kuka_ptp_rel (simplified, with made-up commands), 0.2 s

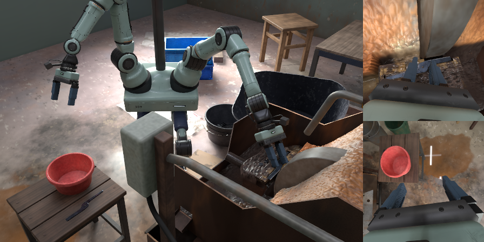R joints 60 -28 16 136 34 21 142, 227 -404 292, 44 -23 -87, -56 -82 -7, 94. L joints 3 29 -20 82 140 -8 39, 560 435 214, 64 30 -71, 42 -91 0, 32. Torso joints 5. Camera 1415 55 1007, -82 3 -58, 4 100 0

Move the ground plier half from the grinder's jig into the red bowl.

R: PTP_REL {A1 0.11, A2 -0.02, A3 0.18, A4 -0.02, A5 -0.05, A6 0.00, A7 0.13}
L: PTP_REL {A1 0.28, A2 0.25, A3 0.24, A4 -0.25, A5 0.01, A6 0.00, A7 -0.04}
